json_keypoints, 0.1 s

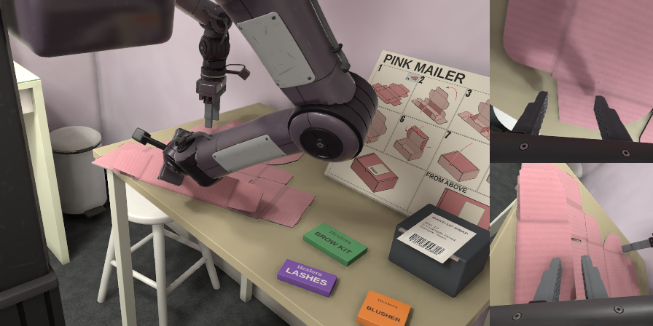R 287 183 55, 32 80 -51, 58 26 77, 24. L 532 381 29, -3 -2 -100, -78 -62 4, 56. Base. Camera -184 -638 551, 57 68 -47, 78 -62 5
{"right": {"points": [248.3, 87.0, 116.7, 274.4, 177.0, 38.5, 299.6, 188.4, 72.3]}, "left": {"points": [536.3, 383.0, 149.1, 502.7, 357.0, 30.7, 562.0, 404.0, 27.8]}, "base": [0.0, 0.0, 0.000]}

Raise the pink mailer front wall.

{"right": {"points": [247.2, 85.6, 109.4, 272.0, 173.7, 28.5, 298.6, 186.4, 63.2]}, "left": {"points": [536.1, 383.5, 137.6, 501.3, 356.5, 19.8, 560.5, 403.4, 15.8]}}
